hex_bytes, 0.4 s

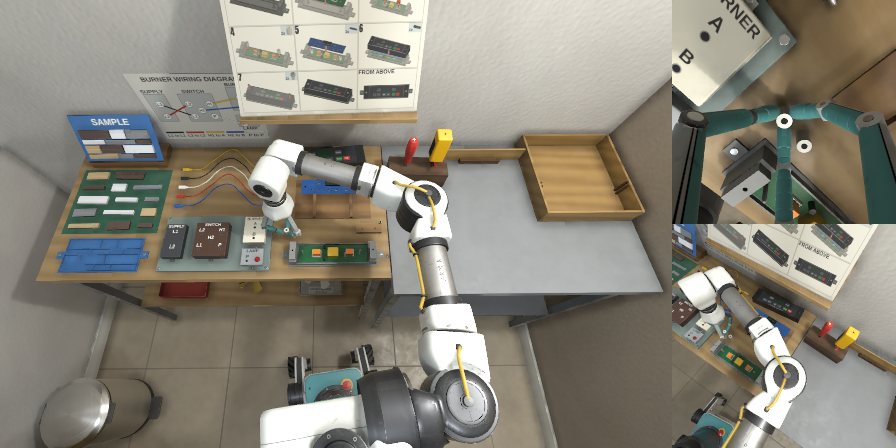R -157 933 430, 0 100 0, 94 0 33, 12, tips 0 -12 199, 11 7 199, -11 7 199. Camera 954, 0 90 44, 100 0 0

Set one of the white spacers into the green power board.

7F4805759800800800FFF8008467DE7AA7CA7DE8557C87DE
